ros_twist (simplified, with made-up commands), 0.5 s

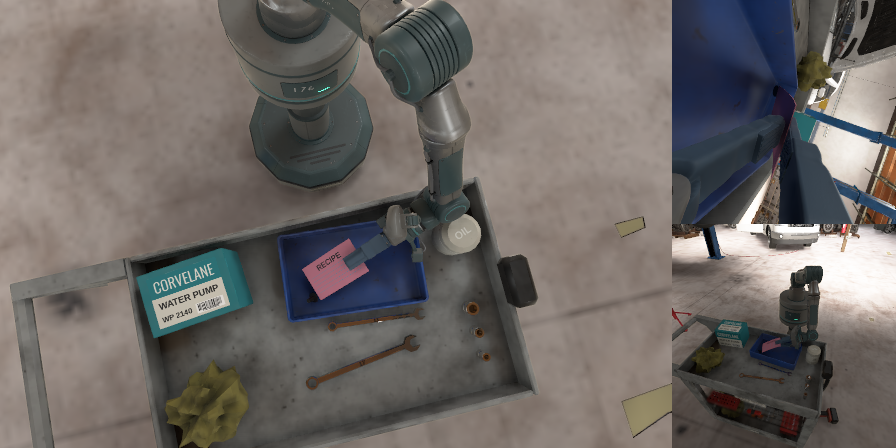R 627 -12 982, 31 -90 -30, 8 -28 96, 2. Camera 648 -55 1953, -11 3 -99, 24 97 0

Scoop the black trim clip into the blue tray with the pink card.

twist: {linear: {x: 0.005, y: -0.012, z: -0.008}, angular: {x: 0.47, y: 0.15, z: 0.00}}
gripper: {position: 0.000}
